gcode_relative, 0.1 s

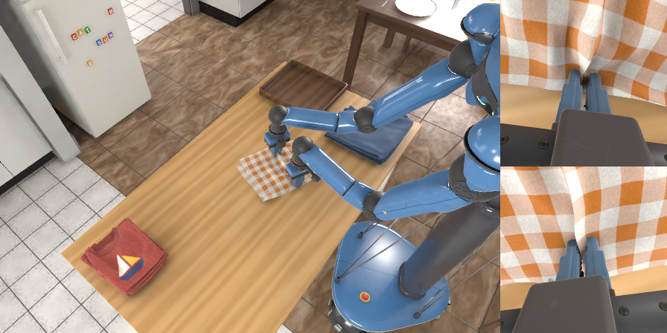R 618 -140 14, 0 0 -100, 72 69 0, 9. L 496 -16 14, 0 -1 -100, -72 -69 0, 9. Base. Camera 396 805 1213, 20 -56 -80, -95 -31 -2

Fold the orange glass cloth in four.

T1 G91 G1 X0.5 Y0.2 Z-0.1 A0.0 B0.0 C0.0 S6.0
T2 G91 G1 X0.3 Y-0.1 Z0.9 A0.0 B0.0 C0.0 S6.3
